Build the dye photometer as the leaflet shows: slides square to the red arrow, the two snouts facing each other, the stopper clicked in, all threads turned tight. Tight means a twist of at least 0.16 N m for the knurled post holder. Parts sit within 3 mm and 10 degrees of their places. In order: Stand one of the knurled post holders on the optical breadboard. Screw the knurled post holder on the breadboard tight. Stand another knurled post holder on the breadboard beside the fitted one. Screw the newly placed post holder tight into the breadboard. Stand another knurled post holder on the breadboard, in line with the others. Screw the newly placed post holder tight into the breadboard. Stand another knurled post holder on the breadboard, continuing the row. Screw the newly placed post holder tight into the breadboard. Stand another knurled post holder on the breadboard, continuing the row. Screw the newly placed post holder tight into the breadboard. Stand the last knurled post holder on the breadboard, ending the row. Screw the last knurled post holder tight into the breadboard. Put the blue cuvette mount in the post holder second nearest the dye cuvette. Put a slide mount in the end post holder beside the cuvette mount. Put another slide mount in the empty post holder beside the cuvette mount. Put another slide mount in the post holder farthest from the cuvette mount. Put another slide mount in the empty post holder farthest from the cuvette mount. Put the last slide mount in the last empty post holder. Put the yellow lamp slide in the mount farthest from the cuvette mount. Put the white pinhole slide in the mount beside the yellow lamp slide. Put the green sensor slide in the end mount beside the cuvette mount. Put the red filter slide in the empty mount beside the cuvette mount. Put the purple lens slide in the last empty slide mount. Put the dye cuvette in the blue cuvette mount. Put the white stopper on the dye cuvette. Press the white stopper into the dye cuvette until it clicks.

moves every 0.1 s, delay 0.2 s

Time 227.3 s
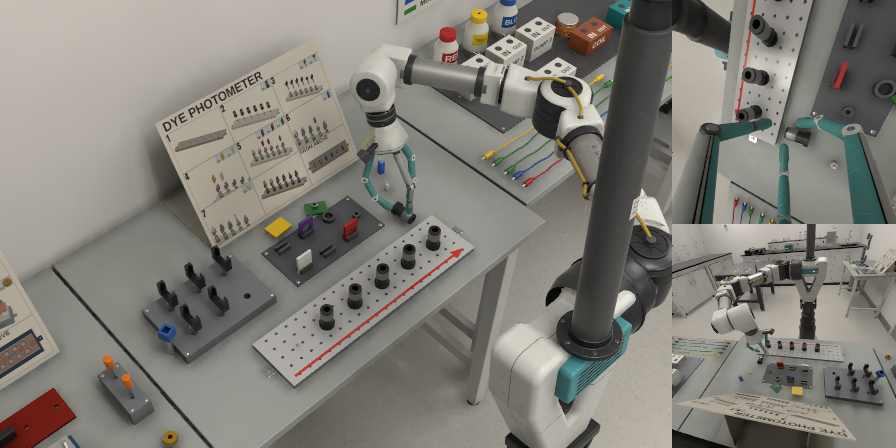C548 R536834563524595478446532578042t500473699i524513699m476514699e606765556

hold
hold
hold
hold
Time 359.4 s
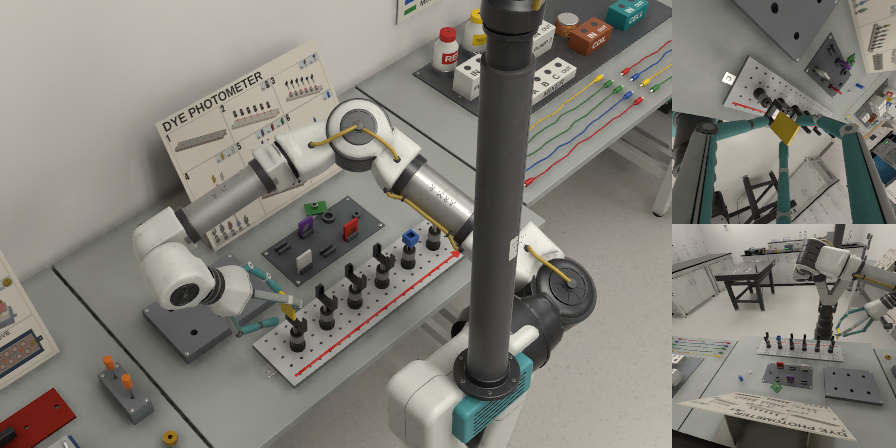C548 R479811479553572545550431552043t500467699i526512701m481510700e507727493

R502502500503500499500
hold
hold
hold
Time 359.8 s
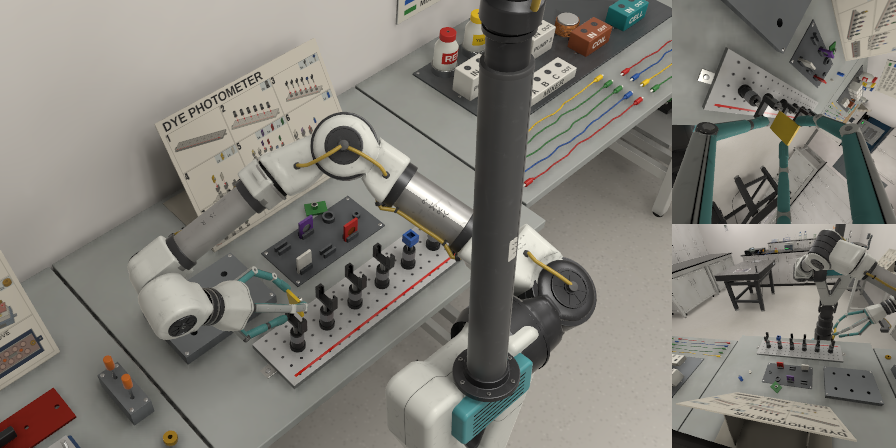C548 R481812480557564551547423543043t500467699i526512701m481510700e505726489

R501498497499498506500
R501498496498496510500
R502497496498496510500
hold
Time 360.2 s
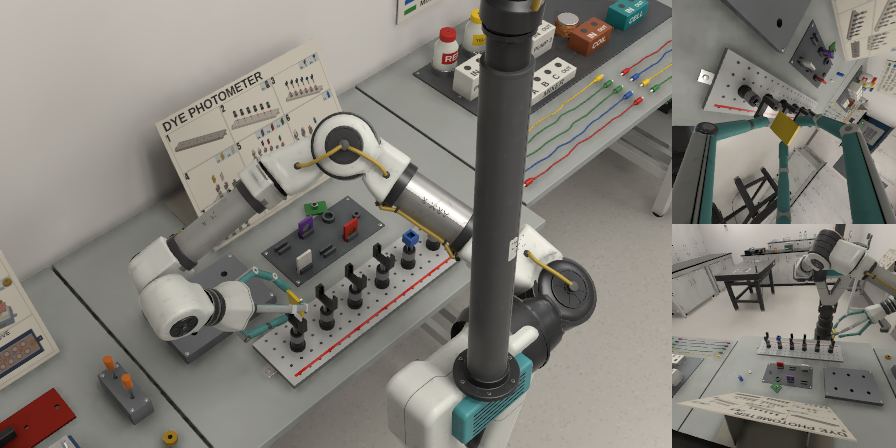C548 R481812479555566551549425544043t500467699i526512701m481510700e507725490

hold
hold
R500499499
hold
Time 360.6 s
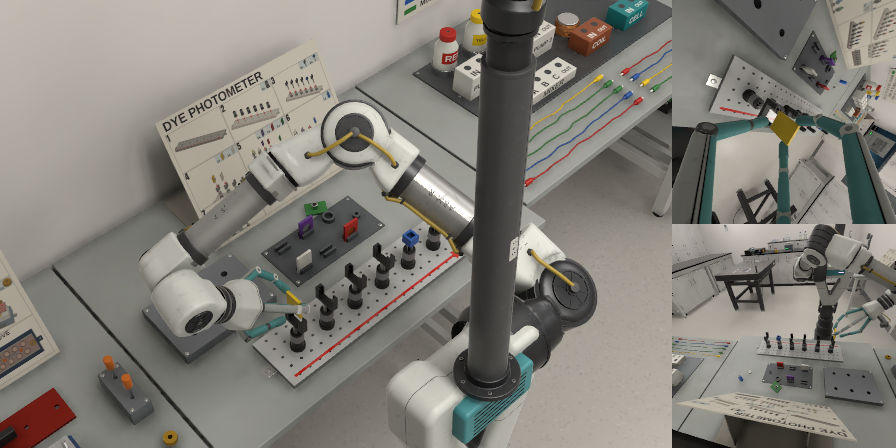C548 R481812479548571552553429547043t500467699i526512701m481510700e509723492

R500499499501500501500
R502500498503499504500
R504501497506498507500
R505502495509496510500
R505502495510496511500
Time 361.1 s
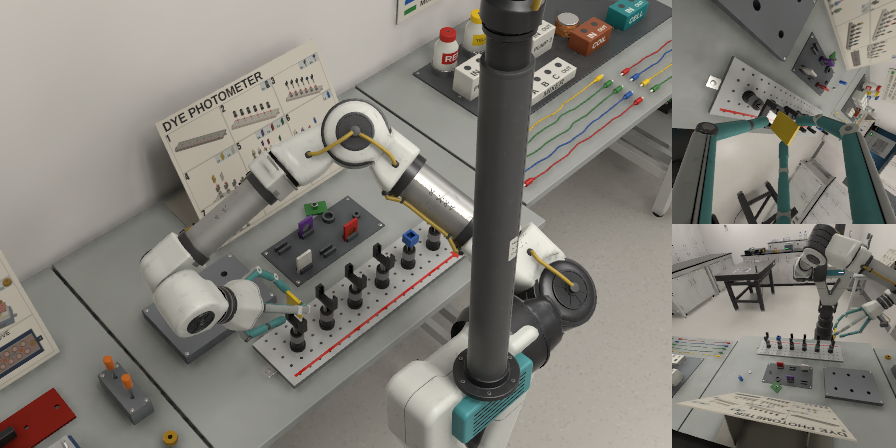C548 R481812479546571554555430546043t500467699i526512701m481510700e509721491

R504503495
R502503497
R501503498
R501503498
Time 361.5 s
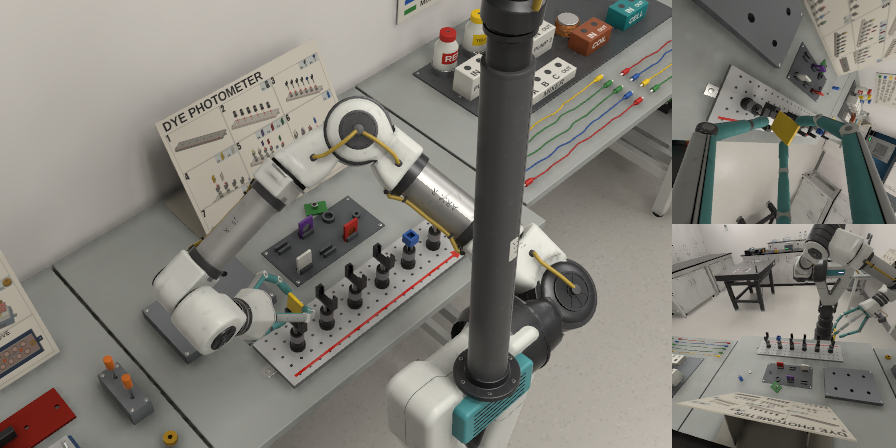C548 R482813478537570561560432542043t500467699i526512701m481510700e509718489

R501503498
R501502498498500499500
R500502500495500496500
R498501502492500493500
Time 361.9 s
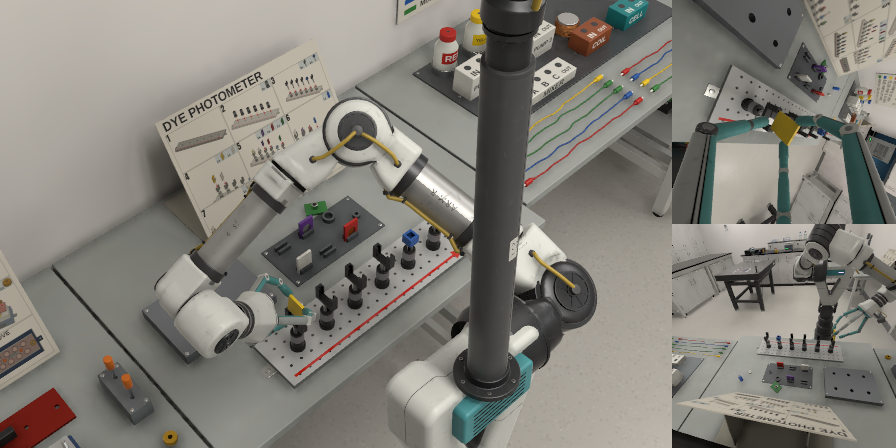C548 R482815478537570561560432542043t500467699i526512701m481510700e509719489

R496502503491500492500
R496502504492500492500
hold
hold
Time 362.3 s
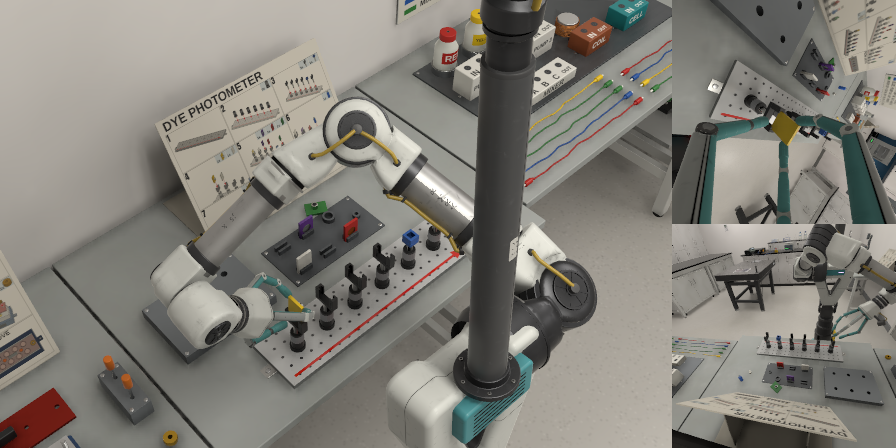C548 R481816479542572555555431548043t500467699i526512701m481510700e509722492

hold
R500499499
hold
hold
R500505499
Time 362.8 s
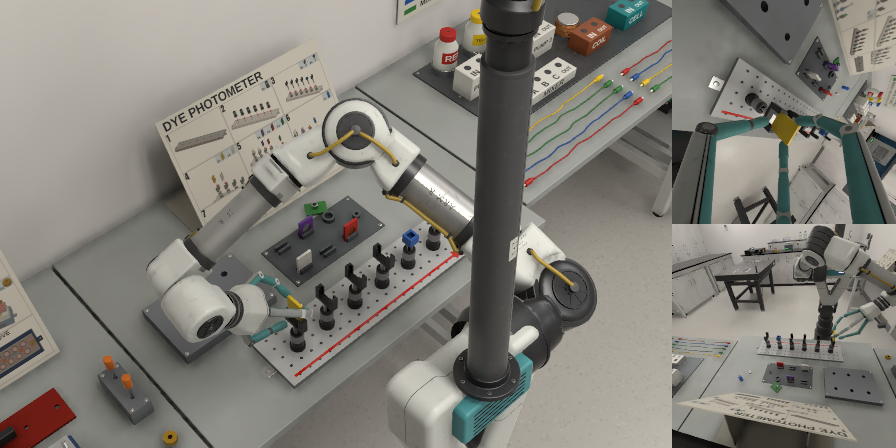C548 R481816479544572553553431549043t500467699i526512701m481510700e509723493

R500511498
R500514499
R500512499
R500507499
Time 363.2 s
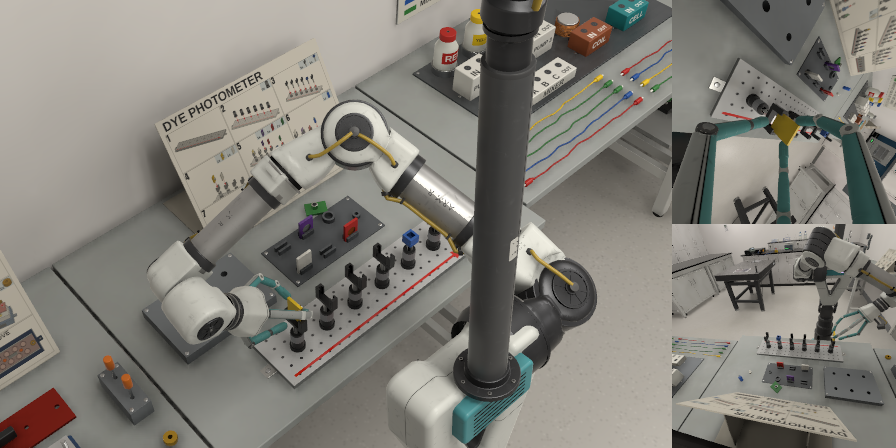C548 R481819479544572553553431549043t500467699i526512701m481510700e508725493

hold
hold
hold
Ri495499499m504499499
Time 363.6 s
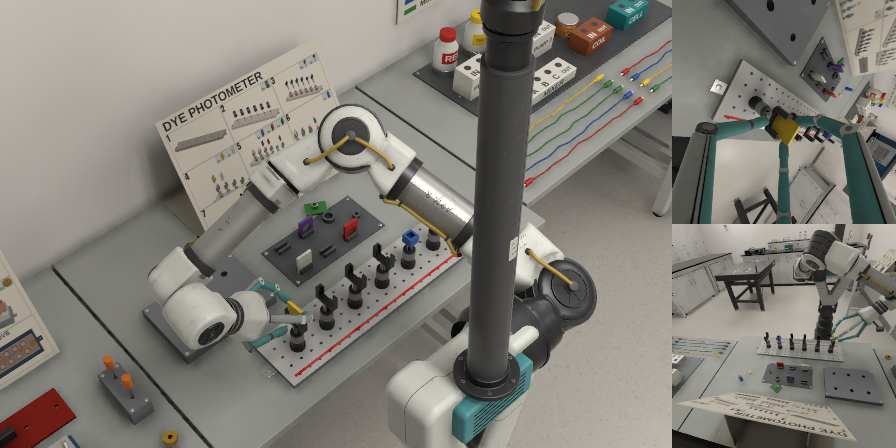C548 R481820479544572554553431549044t500467699i526513701m480511700e508726493

Ri498500500m501500500
Ri501500500m499500500
Rt500498500i501500500m499501500
Rt500497500i502501500m499501500
Rt500497500i502501500m498501500
Rt500495500i505503499m495503500
Rt500497500i504504499m491505500
Rt500500501i502503499
Rt500503500i499502499
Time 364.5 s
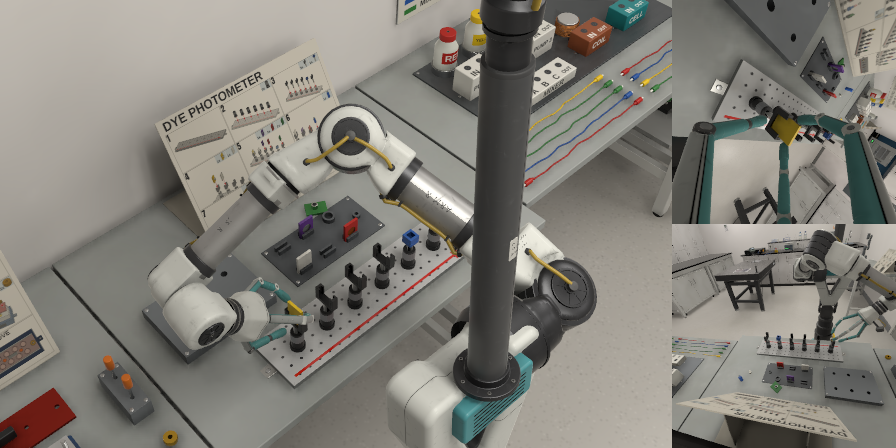C548 R481821479544572554553431549054t500462699i531515701m476514700e508726493

Rt500504500m499501499
hold
R500497499t500501500
R500482499e505488498
R500466501500501502500
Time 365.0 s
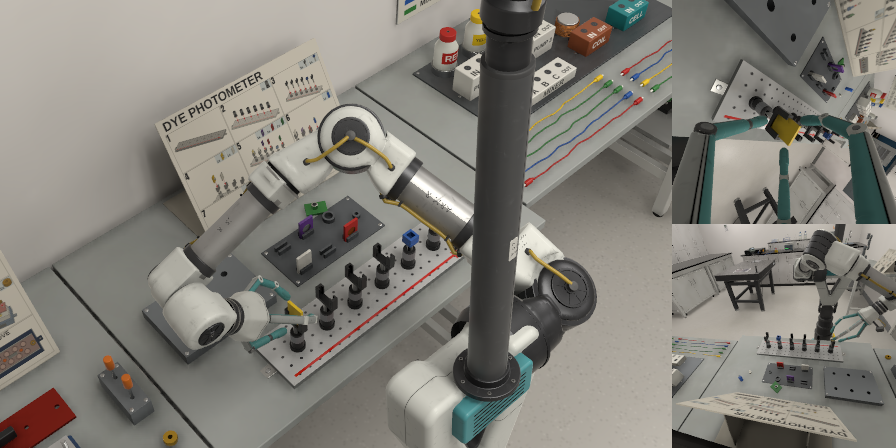C548 R481821479544572554553431549057t500465700i531518700m470517699e508726493

R502458513501509510500e527463507
R504460527501518519500e542456517
R506472542501529527500e554461531
R507483549501535532500e561477546
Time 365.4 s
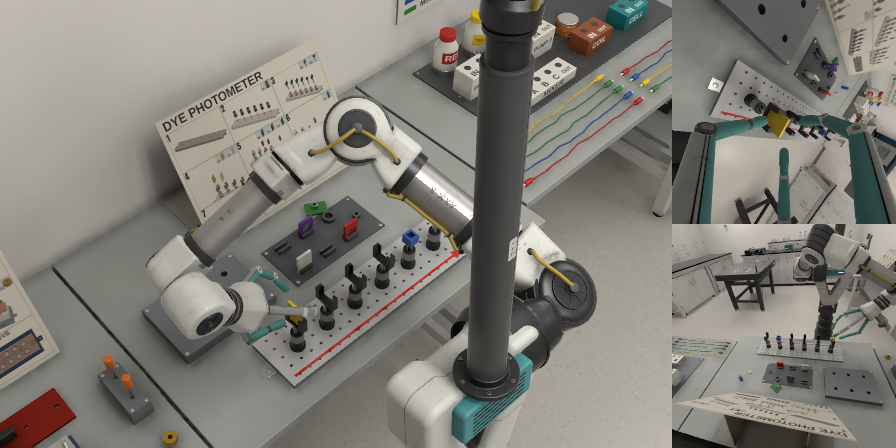C548 R481812481543574552558434547057t500465700i531518700m470518699e515716494

R507491553500539533500e564491553
R507495555499542532500
R507497556497544531500
R508497556495545529500
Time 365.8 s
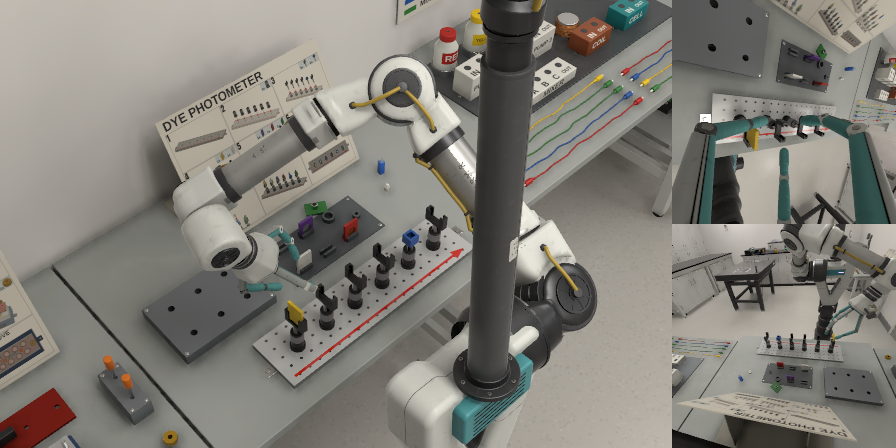C548 R482807495532587538589459519057t500465700i531518700m470518699e534710509

R507497555493546526500
R507498555492546524500
R507501555490547521500e560520531
R507505553489546519500e555523527
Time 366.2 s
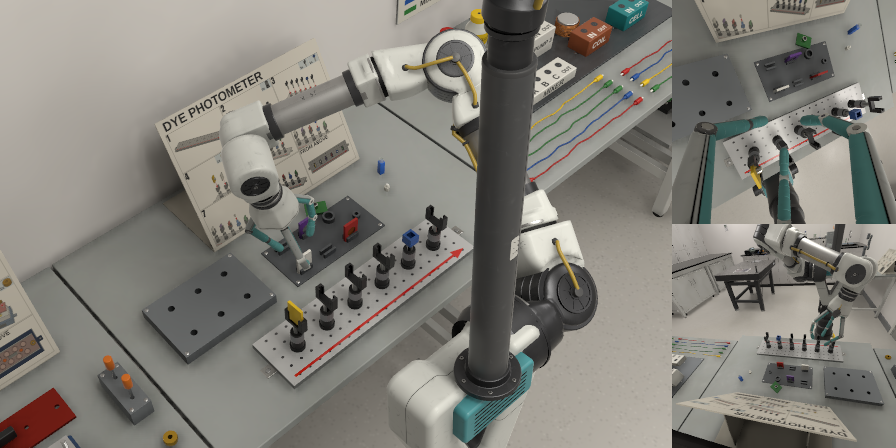C548 R483807512518596520596488473057t500465700i531518700m470518699e555713523

R506517543490538515500e542526523
R504529532492528510500e527527519
R502539517495516506500e512529516
R500542507e503528513
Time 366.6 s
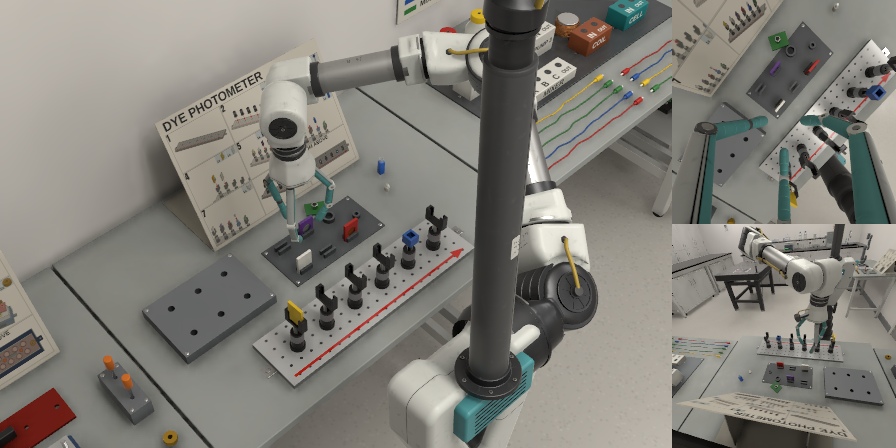C548 R484810527503600503574500433057t500465700i531518700m470518699e570720531

R500544501
R500542499
R500530498
R500517498501500500500
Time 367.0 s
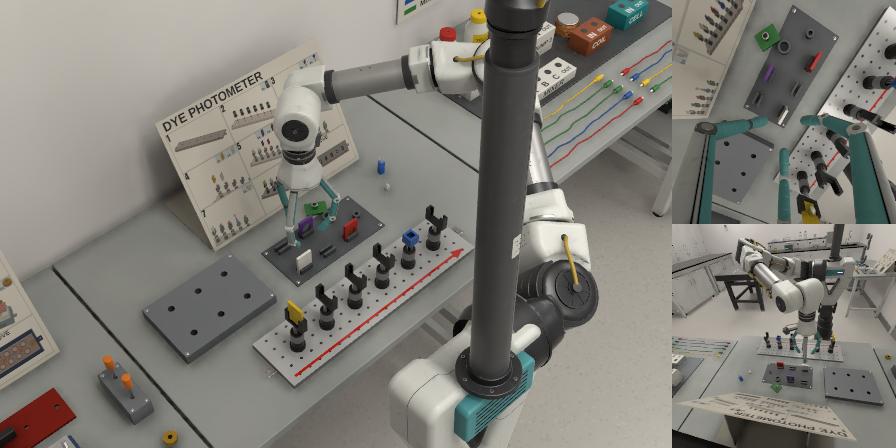C548 R484824531500600499567500426057t500465700i531518700m470518699e570728534

R500506498
hold
hold
hold
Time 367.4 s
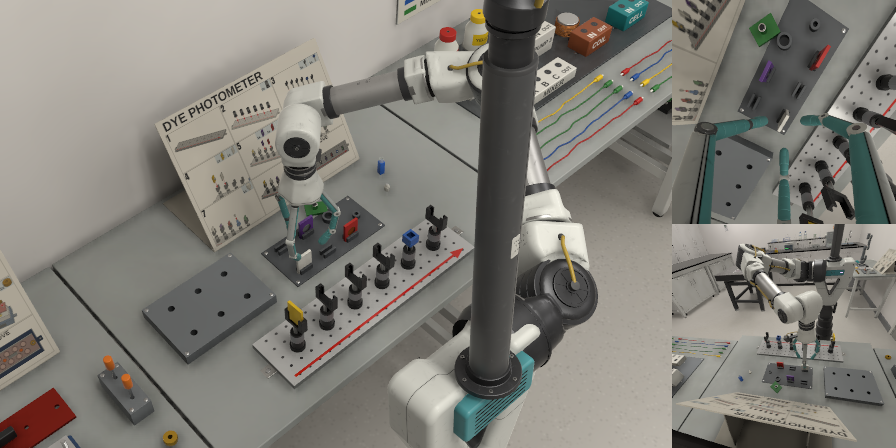C548 R484830530500600500567500425057t500465700i531518700m470518699e569730535

R500508499500499500500t500506500i495497500m504497500
R500517498t500511500i490494500m509494500e500517506
R500523498500498500500t500512500i490494500m510494500e499524508
R500524498t500503499i497498499m503498499e501524509
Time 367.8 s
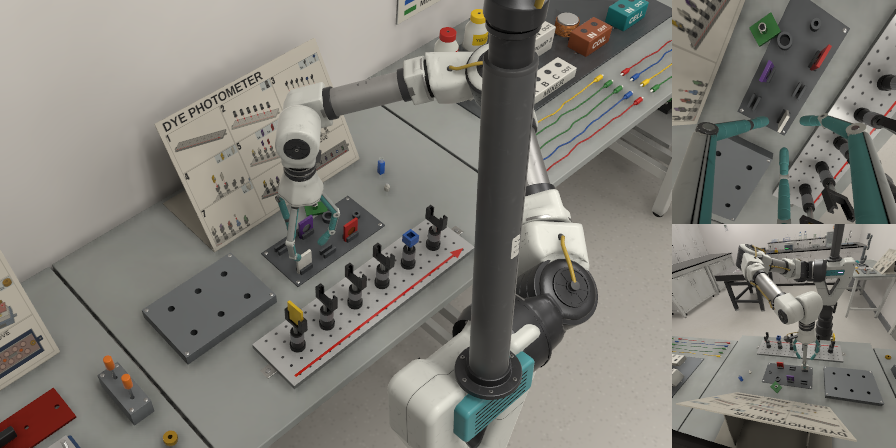C548 R484832530500600500567500426046t500471700i526515700m474515699e569731535

R500520499t500507498i491495498m509495498e499518506
R501518498t500500501i499500500m500501500
R500512499t500505499i494497499m505497499
Rt500499501i502501501m499501501
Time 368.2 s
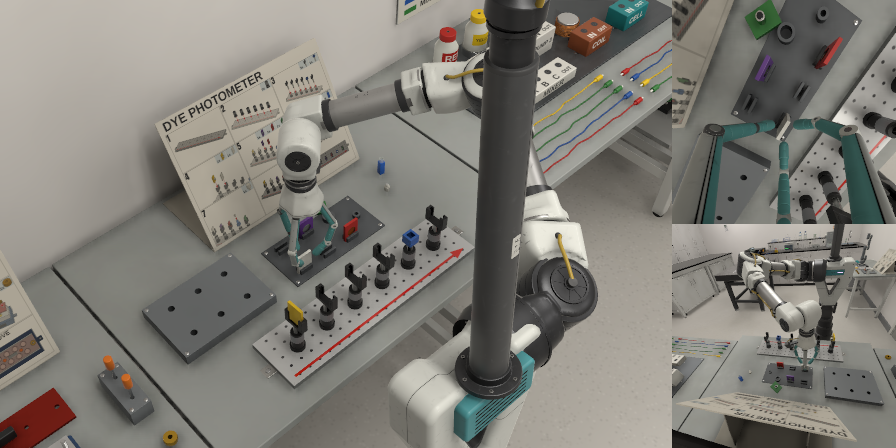C548 R484839530500600500568500427027t500480699i517510698m483510698e568737537

hold
hold
Rm499500501
hold
Rt500503500i498499500m501499500
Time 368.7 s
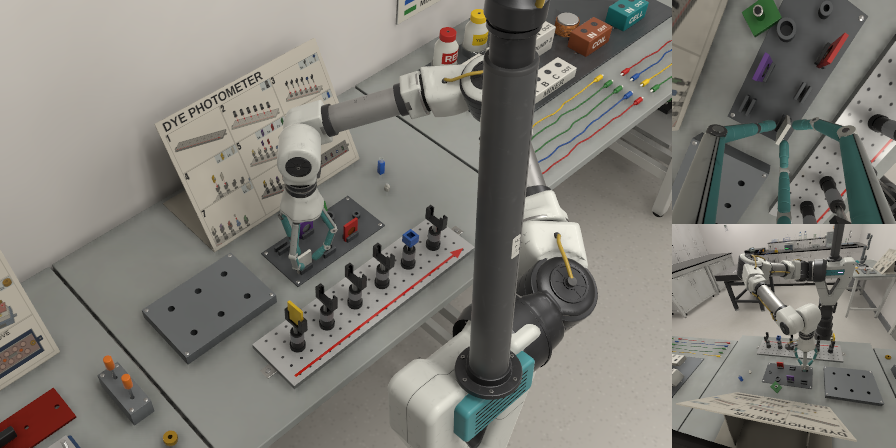C548 R484841530500600500568500427030t500479700i518511699m481511700e568738537

Rt500505500i496498500m505498500
Rt500505500
Rt500505500i496498500m504498500
Rt500505500i496498500m504497500
Rt500505500i496498500m504497500
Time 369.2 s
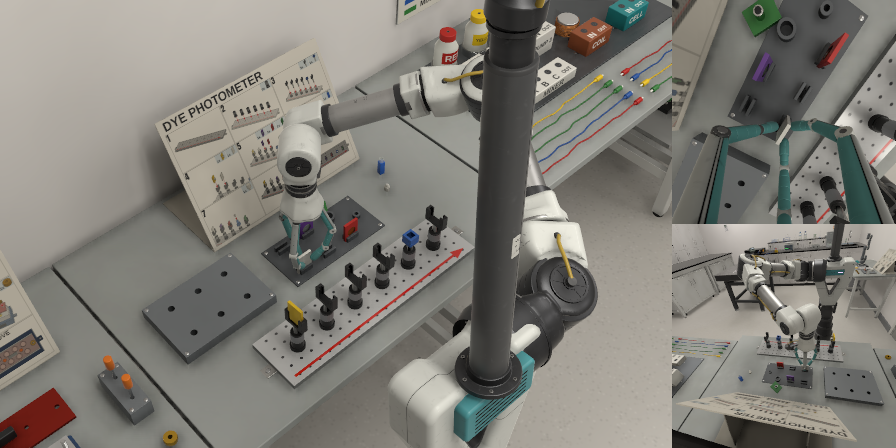C548 R484841530500600500568500427019t500485700i514508699m486509699e568738537

Rt500505500i496498500m504497500
Rt500505500i496498500m504497500
Rt500500499i496497500m501500500
Rt500499500i496497500
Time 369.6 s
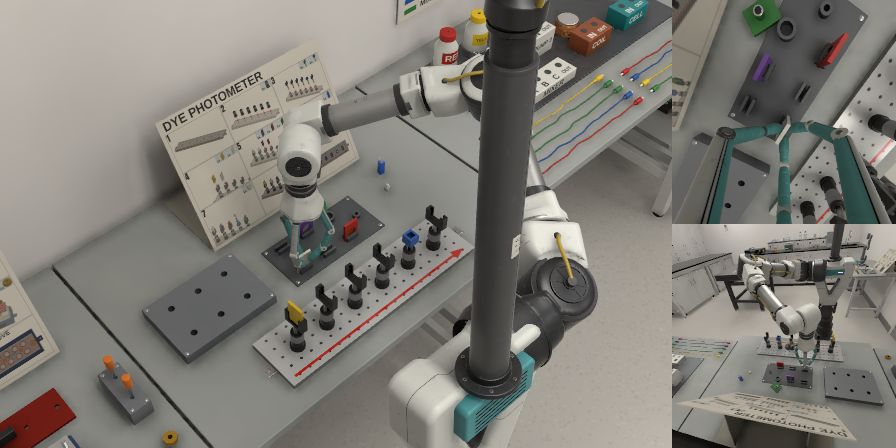C548 R484841530500600500568500427010t500490700i510507700m490506700e568738537

Ri496496500
Rt500502499i499498499m502498499
Rt500508497i494495497m509494497
Rt500512495i487492493m515491494
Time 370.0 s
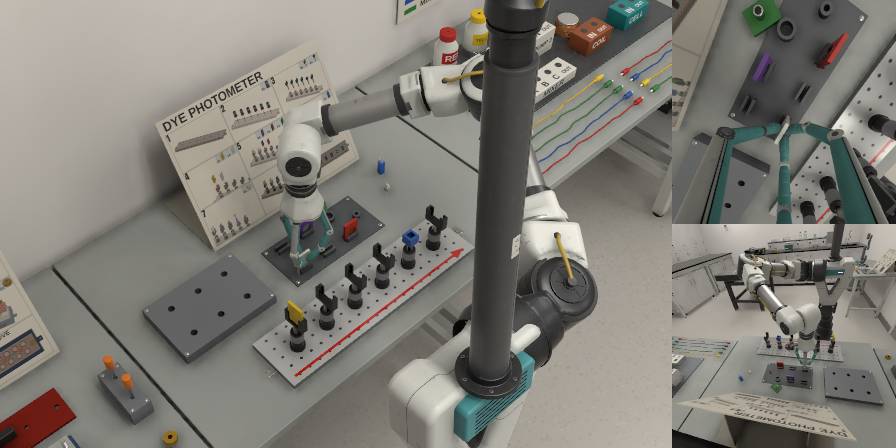C548 R484841530500600500568500427008t500488700i507505700m491506700e568738537

Rt500514495i484490492m516490493
hold
hold
hold
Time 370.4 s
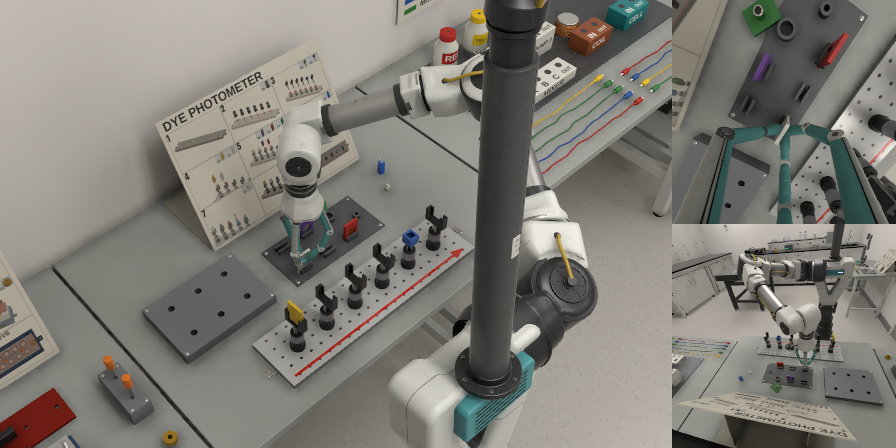C548 R484841530500600500568500427002t500490699i504504698m495504698e568738537

R500485498
R501472496500496500500
R504459485500483500500
R509455473500468500500
R512454462500454500500
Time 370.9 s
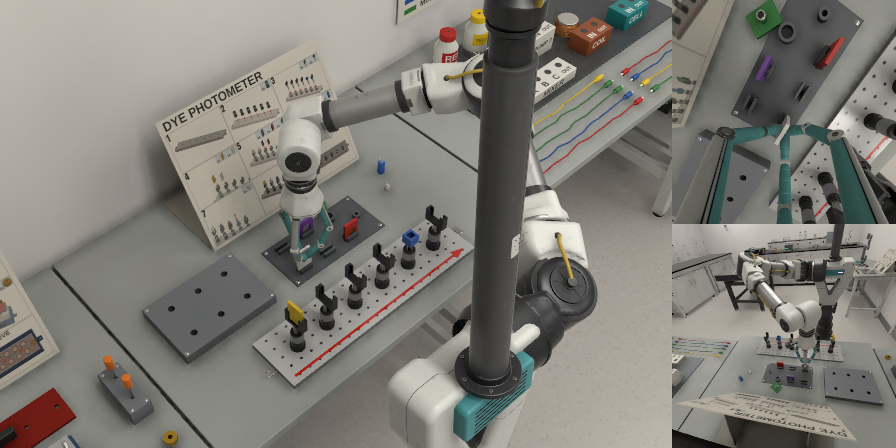C548 R484835529500600500571500430002t500490699i504504698m495504698e570736537

R514455456500446500500e516483496
R515455454500443500500e515484496
R516456453500441500500e513486496
R516456453500441500500e512487496
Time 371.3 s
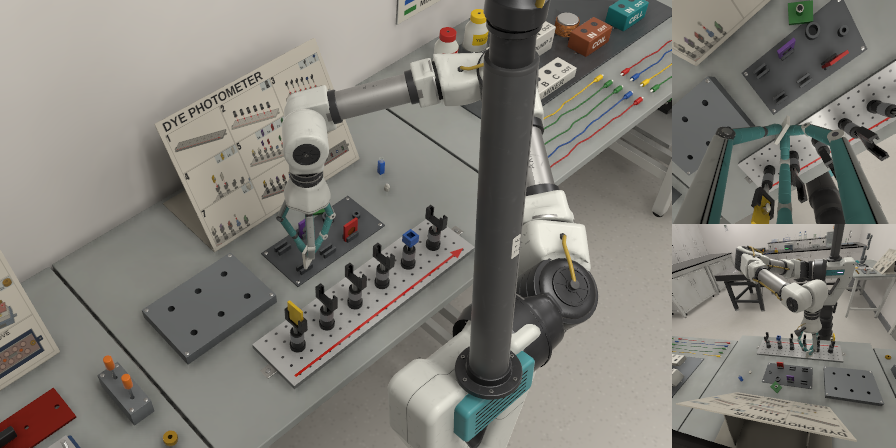C548 R489821517499600500597501476002t500490699i504504698m495504698e574730536

R516458452499441500500e509489496
R515465454500443500500
R513476457500447500500
R510497469500462500500
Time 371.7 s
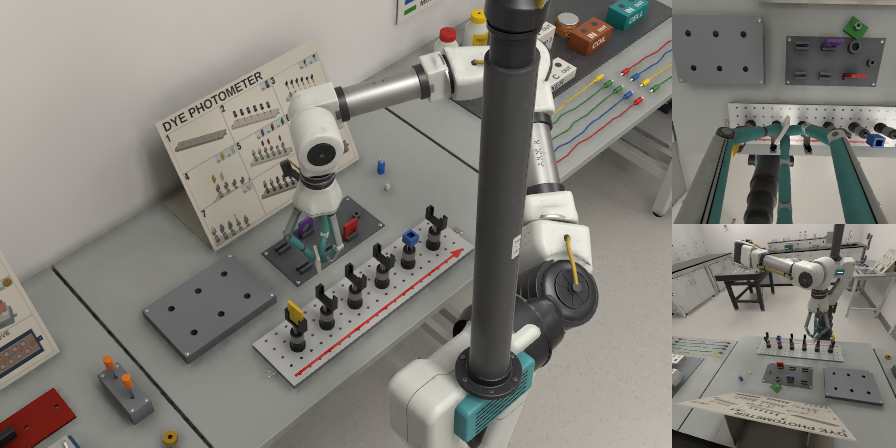C548 R494808503499600500592501539002t500490699i504504698m495504698e577726534

R506516482499478500500
R502520492
hold
R500505498500499500500
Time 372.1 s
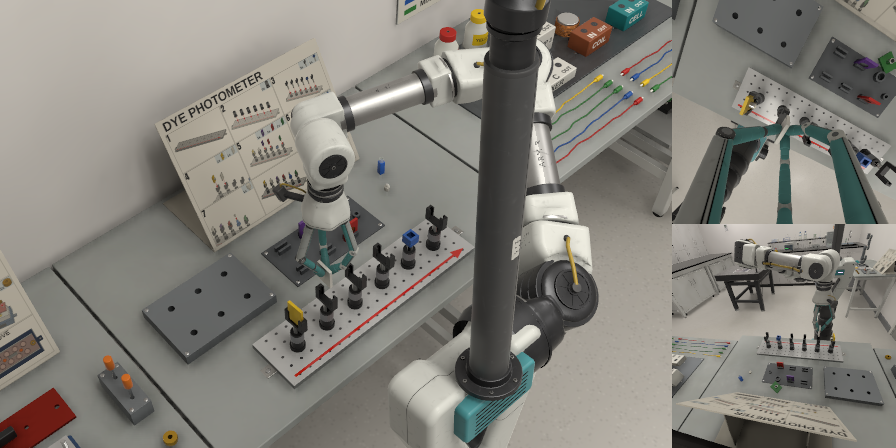C548 R496810495499600499574501567002t500490699i504504698m495504698e576728535

hold
hold
hold
R500501499498500501500
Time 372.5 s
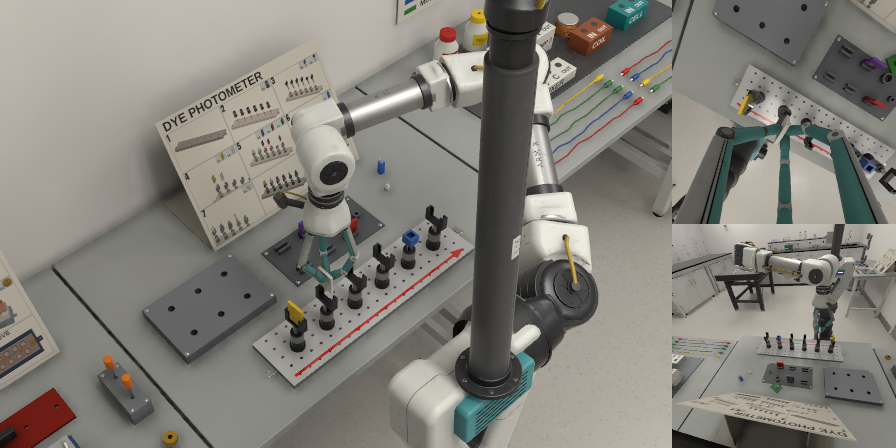C548 R496811495499600499574501568002t500490699i504504698m495504698e576728535

R500504499496500501500
R500506499496500501500
R500507499497500501500
R500507498
R500507498
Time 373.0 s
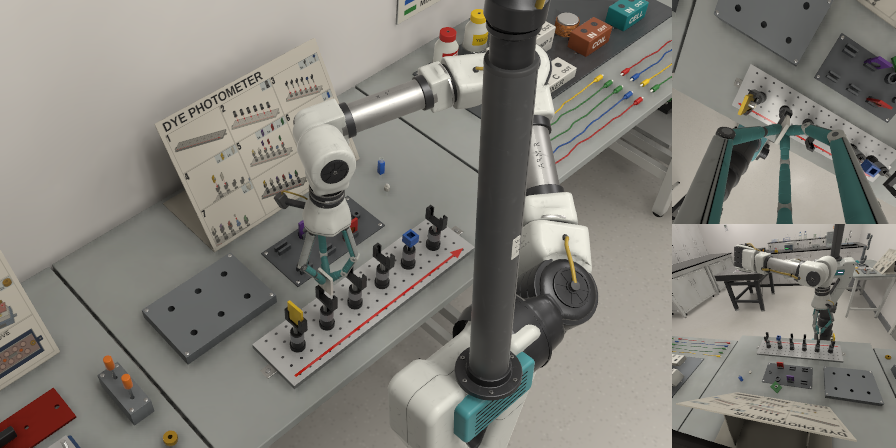C548 R496813495498600496574504568002t500490699i504504698m495504698e577731536

hold
hold
hold
hold
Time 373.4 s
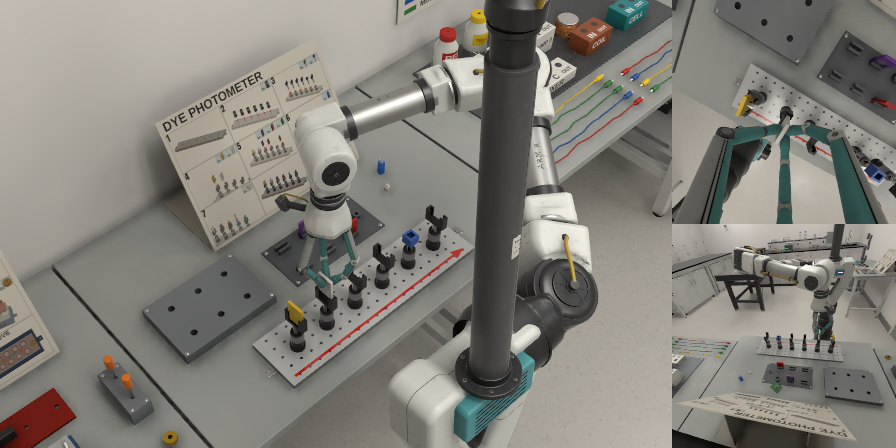C548 R496815495498600495574505568002t500490699i504504698m495504698e578732537

R500505498e502499500
R500511498e501502501
R500514498e499504501
R500512499e500507502
R499507499
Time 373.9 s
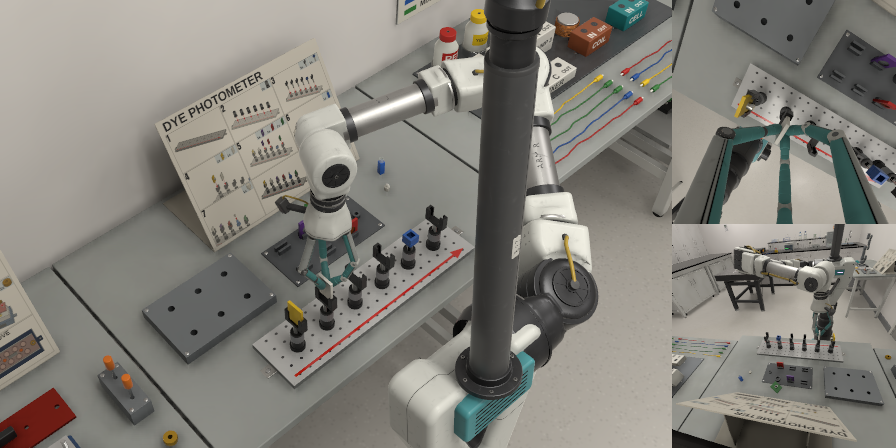C548 R496817495498600495574505567002t500490699i504504698m495504698e577732536

R500503499
hold
hold
hold
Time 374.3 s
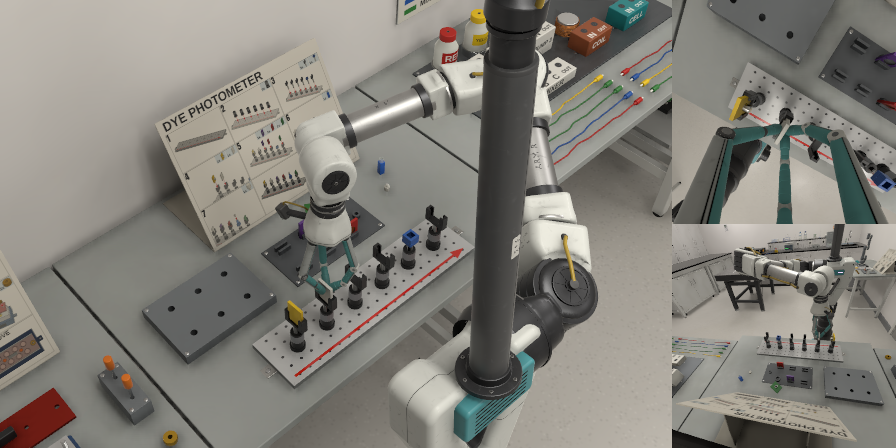C548 R496820495497600495574505568002t500490699i504504698m495504698e577733537

Rt500507498i493495497m507495497
Rt500500501i500500501m500500501
Rt500499500i501500500m499500500
Rt500499500i501501500m499501500
Rt500498499i502501499m498501499
Rt500498500i502501500m497501500
Rt500491500i510504500m490505500
Ri511505501m490505501
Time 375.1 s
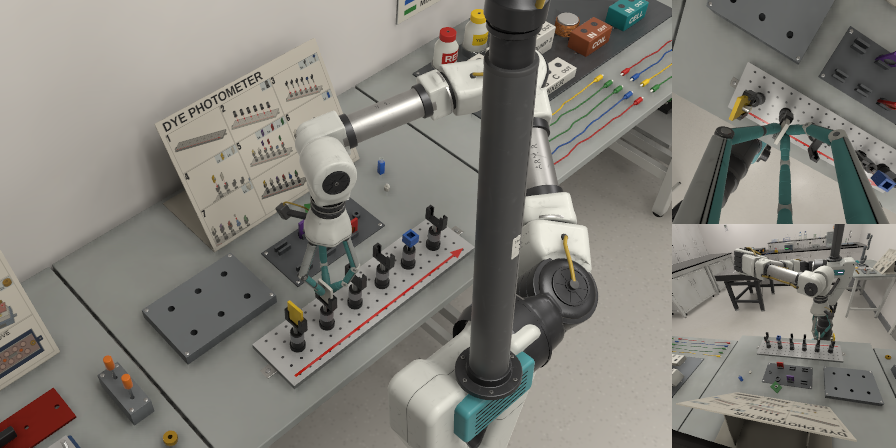C548 R496820495497600495574505567008t500487699i507506698m493506698e577733537

Rm492503501
hold
hold
Ri501500500
